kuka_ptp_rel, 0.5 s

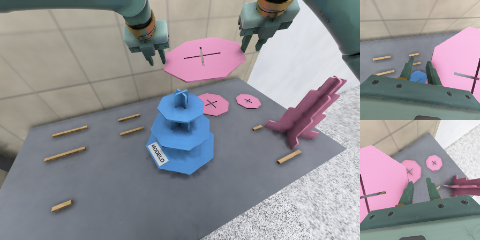R joints 107 31 -60 88 117 -143 -79, 617 -222 338, 53 -17 -83, -5 -99 16, 33. L joints 134 21 -110 85 117 -77 -93, 630 77 292, 54 -11 -84, -1 -99 12, 33. Torso joints 269. Base. Head 0 46. Camera 176 -1 466, 70 0 -72, 0 -100 0

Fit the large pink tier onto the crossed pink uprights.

R: PTP_REL {A1 0.09, A2 -0.04, A3 -0.09, A4 0.03, A5 0.09, A6 -0.04, A7 0.13}
R: GRIP(36.3)
L: PTP_REL {A1 0.04, A2 0.12, A3 0.00, A4 0.14, A5 -0.02, A6 0.02, A7 0.02}
L: GRIP(36.2)
SET_base({forward 13.3, left -17.5, turn_left -2.35})
